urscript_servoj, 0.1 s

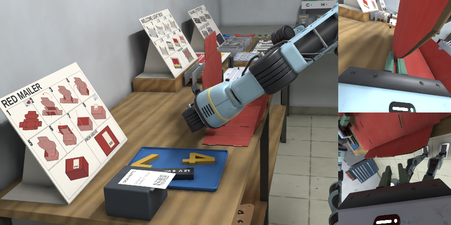R joints 18 43 -27 128 71 -73 51, 300 -126 92, 1 68 -73, -10 -73 -68, 20. L joints 69 31 -92 55 -9 59 -120, 509 95 54, 0 -98 -19, -100 -1 1, 7. Torso joints 495. Base. Camera 165 1534 541, 31 -90 -31, -95 -31 -6
servoj([0.3071, 0.7471, -0.4765, 2.2359, 1.2350, -1.2824, 0.8905]) # right
rq_move(209) # right
servoj([1.1978, 0.5391, -1.5996, 0.9608, -0.1548, 1.0377, -2.1011]) # left
rq_move(239) # left
set_torso([0.495])
set_base([0.000, 0.000, 0.0000])

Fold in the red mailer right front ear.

servoj([0.1486, 0.7805, -0.3230, 2.1442, 1.5092, -1.1935, 0.9663]) # right
servoj([1.1982, 0.5404, -1.6006, 0.9629, -0.1579, 1.0326, -2.1039]) # left
rq_move(246) # left
set_base([0.000, 0.000, -0.0001])
